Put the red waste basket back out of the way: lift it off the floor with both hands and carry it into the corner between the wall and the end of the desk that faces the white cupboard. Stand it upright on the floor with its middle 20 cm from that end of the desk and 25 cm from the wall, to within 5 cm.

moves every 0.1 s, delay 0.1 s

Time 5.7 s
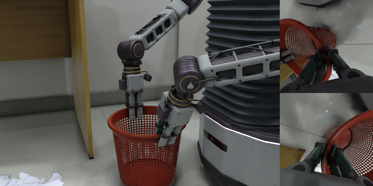C517 R495590499505599489536488408016e554489571 L519590445480590539540544419017e626508410

R499463504 L499462504
R498458507 L498458507
R497458510 L497458509501498499500e499500495
R497464511 L497463511e495499489
R497472510 L498472510e494498492
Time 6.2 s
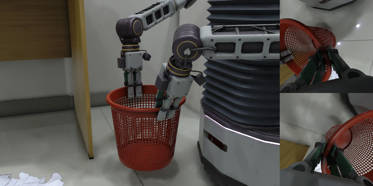C517 R494570502504599489537488408016e553483581 L518570449480590539540544419017e629508408

R499484506 L499484506
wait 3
R500498500499501501500
hold
L500498500
R500498500499502501500 L500498501
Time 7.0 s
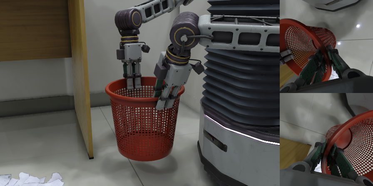C517 R494565505505599489537488408016e553480585 L518565451480590539540544419017e627508406

hold
hold
L501498500
hold
Le497500496
Le494498485
